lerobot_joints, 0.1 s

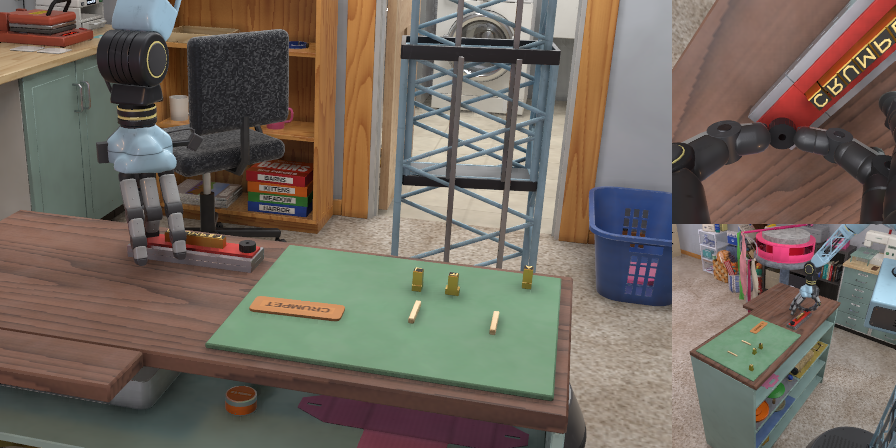R joints 68 86 29 74 -55 34 -46, 535 -556 837, 1 2 -100, 87 50 2, 19, tips 0 -24 158, 30 94 176, 0 19 160, -30 95 177. Torso joints 840. Camera 1851 -148 1359, -93 -7 -35, -9 100 3
{"j1.pos": 68.1, "j2.pos": 85.8, "j3.pos": 28.7, "j4.pos": 74.0, "j5.pos": -54.8, "j6.pos": 34.4, "j7.pos": -46.0, "grip.pos": 13, "thumb_x.pos": 0.0, "thumb_y.pos": -23.7, "thumb_z.pos": 157.7, "index_x.pos": 30.3, "index_y.pos": 94.2, "index_z.pos": 176.4, "middle_x.pos": 0.0, "middle_y.pos": 18.7, "middle_z.pos": 159.7, "ring_x.pos": -30.3, "ring_y.pos": 94.8, "ring_z.pos": 176.6, "t1.pos": 840.3}

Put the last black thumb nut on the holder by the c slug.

{"j1.pos": 68.0, "j2.pos": 86.0, "j3.pos": 28.6, "j4.pos": 73.7, "j5.pos": -54.8, "j6.pos": 34.4, "j7.pos": -46.1, "grip.pos": 3, "thumb_x.pos": 0.0, "thumb_y.pos": -19.7, "thumb_z.pos": 155.7, "index_x.pos": 30.3, "index_y.pos": 95.1, "index_z.pos": 176.3, "middle_x.pos": 0.0, "middle_y.pos": 12.4, "middle_z.pos": 156.5, "ring_x.pos": -30.3, "ring_y.pos": 94.7, "ring_z.pos": 176.7, "t1.pos": 840.3}
